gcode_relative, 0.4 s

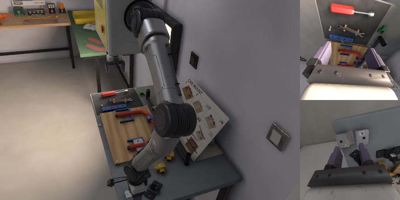R -70 -471 69, 0 0 -100, 0 100 0, 47. L 46 328 223, 0 -14 -99, 100 0 0, 94. Base. Camera -269 -1032 993, 32 75 -58, 93 -35 6

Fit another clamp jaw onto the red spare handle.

T1 G91 G1 X-4.4 Y-18.1 Z-0.8
